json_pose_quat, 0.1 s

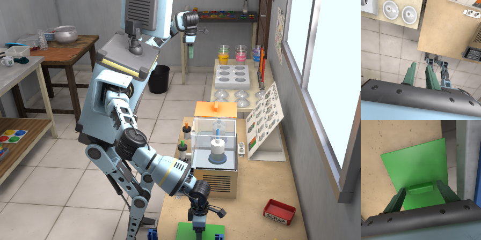R 458 -635 33, 0 0 -100, 0 -100 0, 80. L 333 318 419, 0 0 -100, 0 -100 0, 25. Base. Camera 540 -1616 1109, -13 86 -50, 99 13 -3
{"right": {"position": [0.458, -0.635, 0.033], "rotation": [0.002, -1.000, 0.000, -0.001], "gripper": 0.080}, "left": {"position": [0.333, 0.318, 0.419], "rotation": [0.000, 1.000, -0.002, 0.000], "gripper": 0.025}, "base": [0.000, 0.000, 0.000]}

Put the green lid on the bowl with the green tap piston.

{"right": {"position": [0.458, -0.635, 0.028], "rotation": [0.001, -1.000, 0.000, -0.002]}}
